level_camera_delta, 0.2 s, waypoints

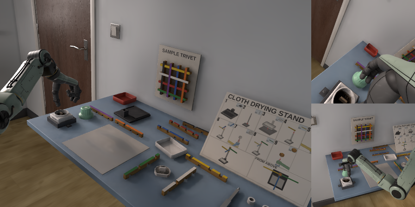R -388 507 1092, 0 100 1, 60 -1 80, 64, tips 20 15 148, 31 97 150, 8 98 150, -13 49 79. Base. Camera 1421, 4 40 91, 100 -9 0

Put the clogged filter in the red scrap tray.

R484500485499520500501t500500500m500500500r500500500
